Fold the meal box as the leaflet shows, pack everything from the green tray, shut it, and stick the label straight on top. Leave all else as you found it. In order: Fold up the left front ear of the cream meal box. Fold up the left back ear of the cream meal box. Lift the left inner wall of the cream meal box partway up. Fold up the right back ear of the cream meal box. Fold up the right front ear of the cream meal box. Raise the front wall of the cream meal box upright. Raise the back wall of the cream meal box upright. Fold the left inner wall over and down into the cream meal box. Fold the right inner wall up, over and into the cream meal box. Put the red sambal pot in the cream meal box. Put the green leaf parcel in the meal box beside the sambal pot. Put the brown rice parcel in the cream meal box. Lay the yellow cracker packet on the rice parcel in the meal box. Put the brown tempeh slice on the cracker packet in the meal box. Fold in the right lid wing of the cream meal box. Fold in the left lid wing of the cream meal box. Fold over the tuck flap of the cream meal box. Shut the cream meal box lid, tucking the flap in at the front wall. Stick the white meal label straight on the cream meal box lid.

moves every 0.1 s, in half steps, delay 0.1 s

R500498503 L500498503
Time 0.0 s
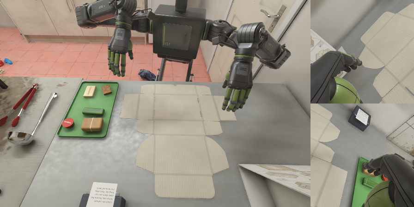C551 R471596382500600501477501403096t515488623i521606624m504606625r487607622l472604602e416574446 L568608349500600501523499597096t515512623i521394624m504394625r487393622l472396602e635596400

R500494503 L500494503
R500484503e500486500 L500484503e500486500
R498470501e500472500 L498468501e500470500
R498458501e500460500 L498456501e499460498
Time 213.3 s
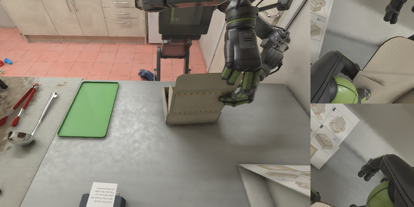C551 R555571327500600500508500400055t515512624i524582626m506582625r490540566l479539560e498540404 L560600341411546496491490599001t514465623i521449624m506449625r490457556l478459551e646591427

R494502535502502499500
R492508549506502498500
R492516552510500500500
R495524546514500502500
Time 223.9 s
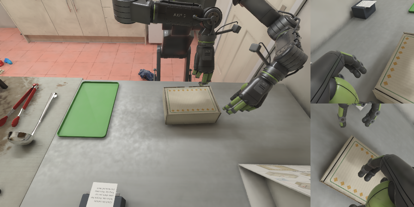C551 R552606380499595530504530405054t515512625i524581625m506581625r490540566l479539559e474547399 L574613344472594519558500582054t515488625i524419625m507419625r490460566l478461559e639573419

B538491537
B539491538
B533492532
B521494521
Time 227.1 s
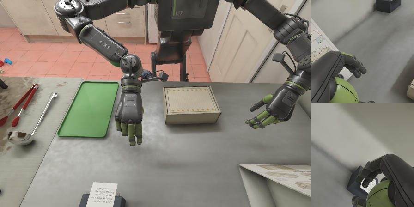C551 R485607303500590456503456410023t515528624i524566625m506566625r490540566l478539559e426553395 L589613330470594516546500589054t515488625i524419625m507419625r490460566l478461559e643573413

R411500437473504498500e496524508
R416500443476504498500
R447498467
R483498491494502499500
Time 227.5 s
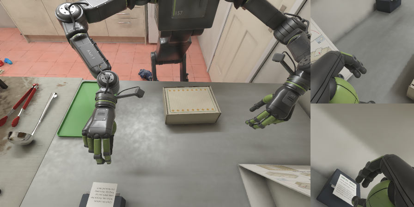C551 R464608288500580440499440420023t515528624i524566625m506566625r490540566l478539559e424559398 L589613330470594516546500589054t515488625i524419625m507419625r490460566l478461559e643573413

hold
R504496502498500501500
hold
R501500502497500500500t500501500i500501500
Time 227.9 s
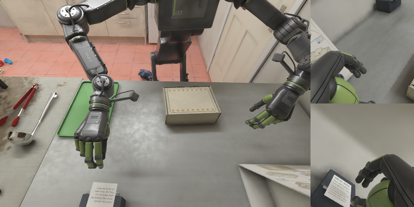C551 R463607287500579438499438421023t515528624i524566625m506566625r490540566l478539559e424559398 L589613330470594516546500589054t515488625i524419625m507419625r490460566l478461559e643573414

R503516500486502501500t501506499i499499500m500498499r500500499l500500499
R506534498474504502500t500501500i500501500m500501500r499500500l501500500
R508542497468502502500t500504499i500499500m500499500r500500499
R508542497467502503500t500498501m500500501r500500501l500500501
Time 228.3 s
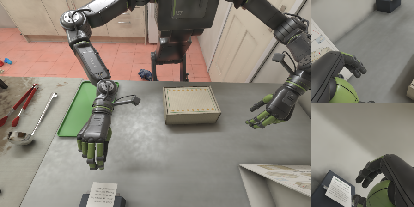C551 R464612286498570429498429430020t515530624i524566625m506565625r490540566l479539559e427569398 L589613330470594516546500589054t515488625i524419625m507419625r490460566l478461559e643573414

R508542497467502503500
R509540496468502502500e546552485
R506522498480502500500t500499500
R504504502493500500500
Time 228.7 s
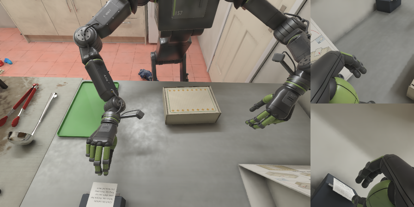C551 R465621284496553415498415448021t515529625i524565625m506565625r490540567l478539560e434579396 L589613330470594516546500589054t515488625i524419625m507419625r490460566l478461559e643573413

hold
hold
hold
hold
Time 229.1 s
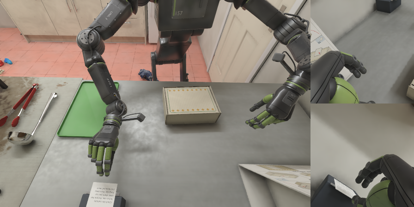C551 R465621284496551414498414449022t515529625i524565625m506565625r490540567l478539560e434579396 L589613330470594516546500589054t515488625i524419625m507419625r490460566l478461559e643573414

R503496500
hold
hold
hold
R499508496497500500500
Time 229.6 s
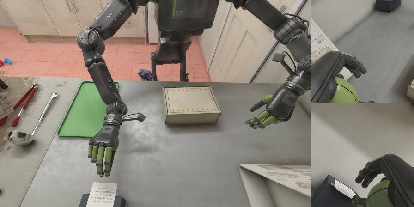C551 R465621284496552414498414449022t515529625i524565625m506565625r490540567l478539560e434579396 L589613330470594516546500589054t515488625i524419625m507419625r490460566l478461559e643573413

R499520488493500500500
R499526483493500500500
R498522481496500501500
R497512480496500501500
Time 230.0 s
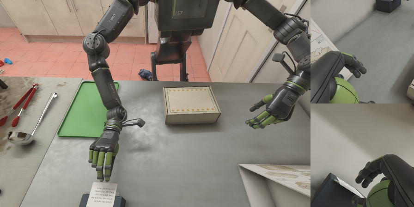C551 R465626280496548412498412452022t515529625i524565625m506565625r490540567l478539560e441584393 L589613330470594516546500589054t515488625i524419625m507419625r490460566l478461559e643573413

R497504477
R499498476
R499496478
R499496488
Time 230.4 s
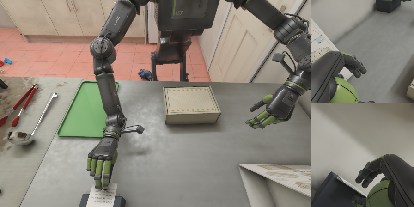C551 R464627275496547412498412453022t515529625i524565625m506565625r490540567l478539560e448585390 L589613330470594516546500589054t515488625i524419625m507419625r490460566l478461559e643573414

hold
hold
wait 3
R501496504
hold
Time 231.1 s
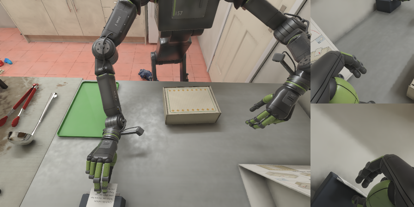C551 R464627274496547412498412453022t515529625i524565625m506565625r490540567l478539560e449585390 L589613330470594516546500589054t515488625i524419625m507419625r490460566l478461559e643573414

hold
hold
Rt500506500i500497501m500495500
hold
Ri500496500m500494500
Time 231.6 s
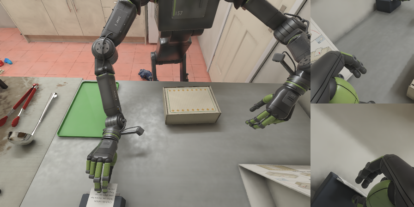C551 R464627274496547412498412453015t515533625i524563626m506561626r490540567l478539560e449585390 L589613330470594516546500589054t515488625i524419625m507419625r490460566l478461559e643573414

Rt500505500i500494500m500494500
Rt500505500i500494500m500494500
Rt500505500i500494500m500494500
Rt500505500i500493500m500494500
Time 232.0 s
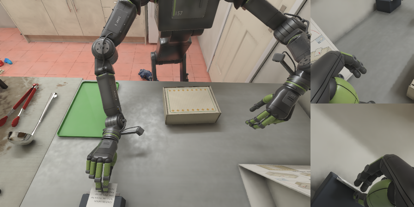C551 R464627274496547412498412453004t515538625i524558626m506555626r490540567l478539560e449585390 L589613330470594516546500589054t515488625i524419625m507419625r490460566l478461559e643573414

Rt500505500i500494500m500499500
Rt501508497i499497498m500496497r500500499l501500499
Rt502516493i498494496m499492495r500500497l501500497
Rt502521490i497491494m499488493
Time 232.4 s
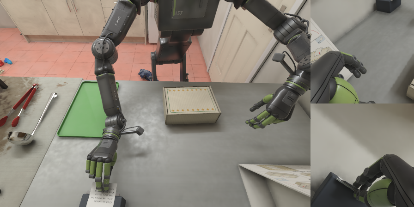C551 R464627274496547412498411454000t515541624i524554625m507554625r490540565l479539559e449585390 L589613330470594516546500589054t515488625i524419625m507419625r490460566l478461559e643573414

Rt502518492i497490496r500500497l501500497
Rt502518492r500500497l501500497
Rm498488494r500500497
Rr500500497l500500498
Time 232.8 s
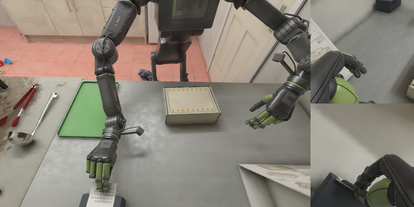C551 R464626274496546411498411454000t516542624i523553625m508553625r490540562l479539555e449585389 L589613330470594516546500589054t515488625i524419625m507419625r490460566l478461559e643573413

Rr500500497l500500498
hold
R501494504r500501497l500501498
R502482506
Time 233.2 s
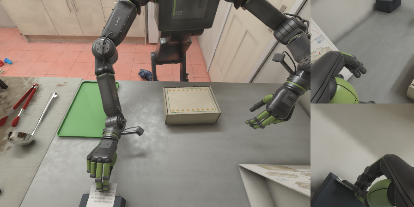C551 R464626274496546412498411454000t515542624i523553625m507553625r490540558l479540553e448585390 L589613330470594516546500589054t515488625i524419625m507419625r490460566l478461559e643573414

R502468506
R501458504
R500452503i499491496r499501499l500501499
R501452502
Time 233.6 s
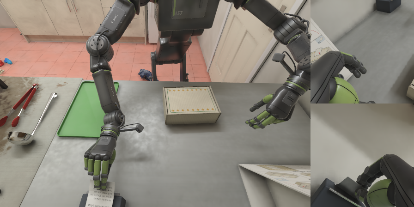C551 R464620274496547412498412453000t515543623i523553625m507552625r490541557l479540552e444582391 L589613330470594516546500589054t515488625i524419625m507419625r490460566l478461559e643573414

R502450499503500500500
R500444500507500500500t501517493r500502499
R501442504509500498500e470462503
R500438507507500500500
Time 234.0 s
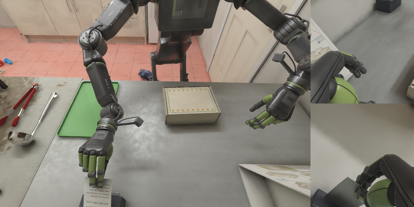C551 R464608274496550414498414450000t516543623i524553625m507552625r490543556l478541551e436575392 L589613330470594516546500589054t515488625i524419625m507419625r490460566l478461559e643573414

R502454506506498501500
R502476503
hold
hold
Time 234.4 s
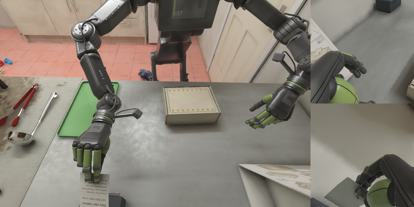C551 R464602275496553415498415447000t516543623i524553625m507552625r490543556l478541551e433571393 L589613330470594516546500589054t515488625i524419625m507419625r490460566l478461559e643573414

hold
hold
R533496523502498499500 L494492492494512495500t500488500i500512500m500512500
R564496544503496500500 L490488480489526489500
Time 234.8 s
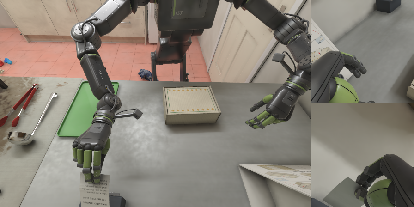C551 R467602276497553415499415447000t516543623i524553625m507552625r490543556l478541551e433571393 L589613329472595515549501587049t515486625i524421626m507422625r490460566l478461559e642573413

R577498552503494500500 L486486475487532487500t500497500i500504500m500504500
R575496548502494499500e502498499 L486488475487530487500t501490498i500504499m499504499r500500499
R578496549502494499500 L486488475486530485500t500497500i500502500m500502500r500500501
R579494550501492502500 L489488476486530485500t501489498i500507499m500506499r500500499l501499499
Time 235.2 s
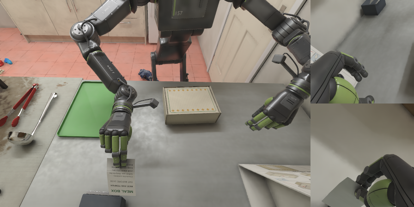C551 R483602287501555416501416445000t516543623i524553625m507552625r490543556l478541551e432571394 L586610323485598511568502573029t516474624i524430625m506430625r490460565l478461559e635570405

R576498550501492502500 L489488476486530485500t499501500i500501500m500501500r500500501l501500500
R576496550503494500500i498492497m498489494 L487488477485530487500
R576496550503494500500e519508488 L487488477486530488500t499504501l500500501
R578496549502494499500e522506486 L489488479487528487500
